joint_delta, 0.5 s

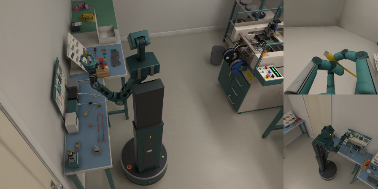R joints -73 24 120 -149 -38 -88, 340 343 1501, 84 8 53, 52 17 -84, 23, tips 0 24 112, 15 9 135, -16 9 136. Torso joints 793. Base. Camera -1117 346 2606, 63 -19 -75, -30 -95 -1

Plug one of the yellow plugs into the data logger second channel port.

R576384501462438658497t500500500i470486464m531485462 B500500500
